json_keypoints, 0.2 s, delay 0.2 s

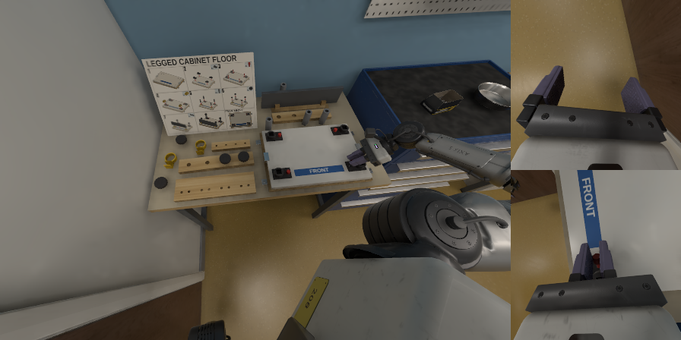R 123 -543 920, 47 47 -74, 71 -70 0, 15. L 78 362 393, -31 44 -84, 93 31 -19, 94. Base. Head -51 62. Camera 200 -50 1471, 30 -37 -88, -78 -63 0
{"right": {"points": [66.6, -600.4, 1009.8, 110.9, -531.4, 920.4, 135.5, -555.6, 920.6]}, "left": {"points": [115.4, 309.8, 494.3, 131.0, 379.7, 382.4, 24.7, 344.3, 403.6]}, "base": [0.0, 0.0, 0.000], "head": [-0.893, 1.081]}

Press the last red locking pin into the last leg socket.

{"right": {"points": [61.0, -606.3, 999.7, 105.2, -537.2, 910.5, 129.0, -560.7, 910.4]}, "left": {"points": [115.4, 309.7, 494.2, 131.0, 379.6, 382.3, 24.7, 344.2, 403.4]}, "base": [0.0, 0.1, 0.000], "head": [-0.891, 1.081]}
